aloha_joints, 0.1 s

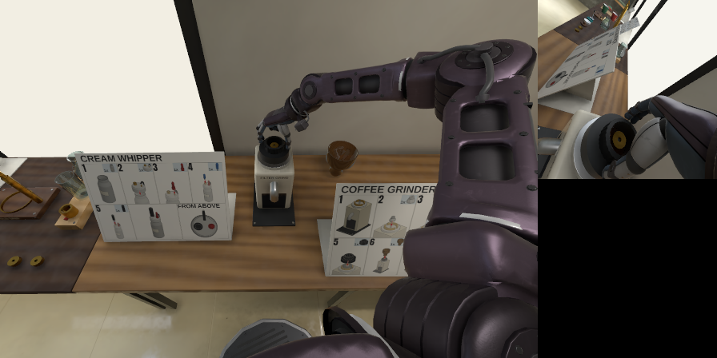R joints 110 51 -132 87 123 -31 -28, 561 -225 273, 0 -1 -100, 72 70 -1, 71, tips 13 -2 104, 20 81 106, 5 81 106, -8 34 53, -18 33 47. Torso joints 726. Base. Head -22 51. Camera 121 -32 701, 58 -23 -78, -37 -93 0
[1.928, 0.884, -2.301, 1.522, 2.143, -0.550, -0.489, 0.88, 0.013, -0.002, 0.104, 0.020, 0.081, 0.106, 0.005, 0.081, 0.106, -0.008, 0.034, 0.053, -0.018, 0.033, 0.047, 0.726, 0.000, 0.000, 0.000, -0.381, 0.894]

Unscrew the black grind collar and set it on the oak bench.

[2.091, 0.799, -2.568, 1.635, 1.940, -0.338, 0.020, 0.87, 0.012, -0.002, 0.104, 0.020, 0.080, 0.106, 0.005, 0.081, 0.106, -0.009, 0.033, 0.055, -0.017, 0.032, 0.048, 0.726, 0.000, 0.000, 0.000, -0.381, 0.894]
